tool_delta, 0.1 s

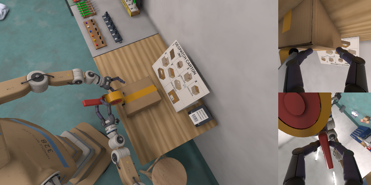R -185 863 260, -44 -2 90, -74 58 -35, 16, tips 0 -16 144, 0 16 146. L -72 1018 419, 85 52 -5, 4 3 100, 64, tips 0 40 146, 0 -40 146. Base. Camera 1133, 4 94 35, 100 -4 0

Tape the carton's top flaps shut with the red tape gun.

R497515501499500480484t500531482i500454469 L506499503499502501498t500499500i500502502 B500500500
